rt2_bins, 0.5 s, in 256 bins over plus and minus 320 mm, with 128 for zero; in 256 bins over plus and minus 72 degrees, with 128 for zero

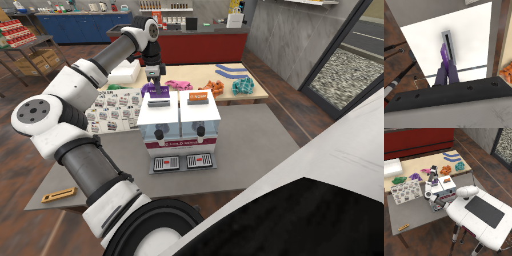R 756 -170 422, 1 0 -100, 91 -42 1, 5. Base. Camera 238 -40 741, 58 -34 -74, -51 -86 0

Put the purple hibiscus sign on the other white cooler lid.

0 131 131 120 128 128 128 254 128 128 128
